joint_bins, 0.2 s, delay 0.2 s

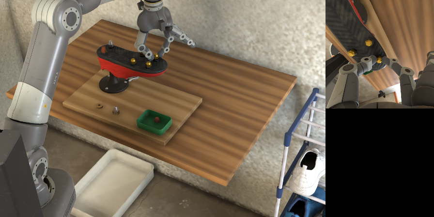R joints 12 35 -15 69 -18 91 -1, 659 -235 192, 0 0 -100, 61 -80 0, 13, tips 0 -21 175, 30 123 158, 0 15 177, -30 124 157. Torso joints 683. Camera -824 -575 1211, 75 16 -64, 19 -98 -3

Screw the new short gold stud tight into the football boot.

118 130 110 128 138 130 201 0 128 132 127 128 124 131 128 124 126 128 124 131 128
